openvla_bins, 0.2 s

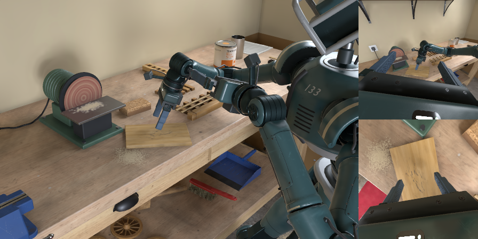R -72 0 1366, -37 84 39, -15 -47 87, 80. L 92 -97 987, -40 -38 83, 87 13 48, 110. Camera 711, 3 -88 -47

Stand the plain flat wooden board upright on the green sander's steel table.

130 135 127 128 130 127 186 128 128 128 128 128 128 255
